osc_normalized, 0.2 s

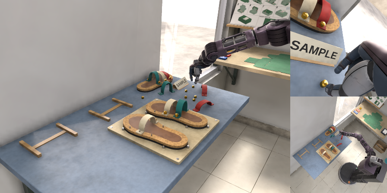R 652 -364 38, 1 -1 -100, 76 -64 1, 12, tips 13 22 104, 13 56 105, 5 37 62, -8 34 56, -18 33 50. Base. Camera 339 784 513, 41 -80 -44, -89 -46 2

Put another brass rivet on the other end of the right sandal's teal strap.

[-0.004, 0.006, -0.047, 0.000, 0.000, 0.000, 0.71, 0.000, 0.000, 0.000, 0.000, 0.000, 0.000, 0.000, 0.000, 0.000, 0.000, 0.000, 0.000, 0.000, 0.000, 0.000, 0.000, 0.000, 0.000]
